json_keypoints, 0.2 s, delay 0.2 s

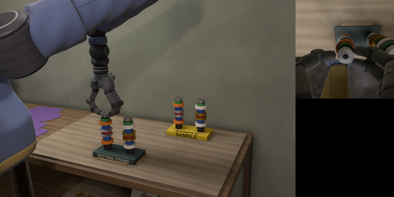R 551 -173 189, -2 0 -100, -16 -99 0, 35, tips 0 -30 159, 15 28 160, -15 28 160. Base. Camera -484 -818 612, 88 38 -29, 38 -92 -5
{"arm": {"points": [552.9, -172.5, 308.6, 555.3, -145.2, 188.5, 546.7, -200.0, 188.7], "thumb": [0.0, -30.0, 159.0], "index": [15.2, 28.1, 160.2], "middle": [-15.2, 27.8, 159.6]}, "base": [0.0, 0.0, 0.000]}

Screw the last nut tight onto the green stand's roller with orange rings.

{"arm": {"points": [550.6, -172.2, 309.7, 536.3, -152.0, 189.7, 563.2, -193.2, 189.7], "thumb": [0.0, -25.0, 159.0], "index": [15.2, 24.1, 160.2], "middle": [-15.2, 23.8, 160.6]}}
